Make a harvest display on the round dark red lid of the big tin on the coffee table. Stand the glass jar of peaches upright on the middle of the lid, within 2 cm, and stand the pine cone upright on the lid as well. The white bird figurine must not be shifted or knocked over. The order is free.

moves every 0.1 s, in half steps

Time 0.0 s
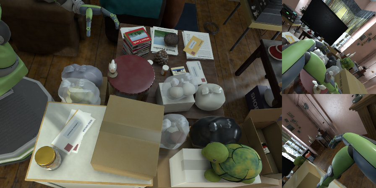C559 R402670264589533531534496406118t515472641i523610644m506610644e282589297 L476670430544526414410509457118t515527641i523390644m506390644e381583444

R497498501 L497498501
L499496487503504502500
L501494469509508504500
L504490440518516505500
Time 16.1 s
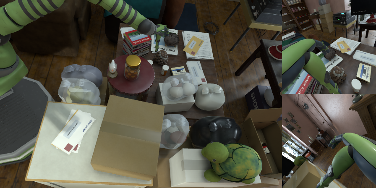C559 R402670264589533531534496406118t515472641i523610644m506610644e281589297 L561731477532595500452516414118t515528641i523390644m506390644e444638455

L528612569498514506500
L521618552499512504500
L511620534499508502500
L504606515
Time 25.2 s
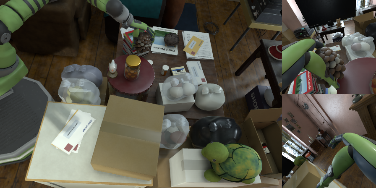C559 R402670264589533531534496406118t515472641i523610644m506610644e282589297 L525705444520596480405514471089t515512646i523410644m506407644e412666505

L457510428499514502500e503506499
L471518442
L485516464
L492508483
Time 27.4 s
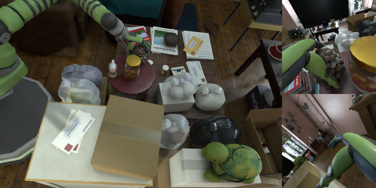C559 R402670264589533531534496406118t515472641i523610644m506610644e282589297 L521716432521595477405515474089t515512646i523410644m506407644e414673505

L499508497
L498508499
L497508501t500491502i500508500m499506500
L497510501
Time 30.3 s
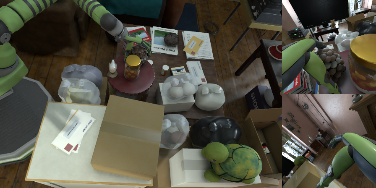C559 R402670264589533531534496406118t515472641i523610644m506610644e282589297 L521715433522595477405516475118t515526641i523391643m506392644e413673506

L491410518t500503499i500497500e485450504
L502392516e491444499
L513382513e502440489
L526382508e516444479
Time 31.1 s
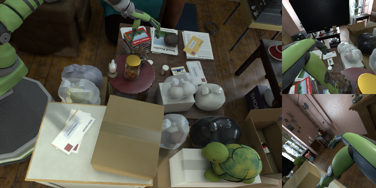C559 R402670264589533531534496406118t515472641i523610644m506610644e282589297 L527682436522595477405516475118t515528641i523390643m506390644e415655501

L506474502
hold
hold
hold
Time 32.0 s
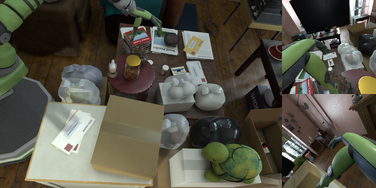C559 R402670264589533531534496406118t515472641i523610644m506610644e282589297 L527680436522595477405516475118t515528641i523390643m506390644e415654500

done
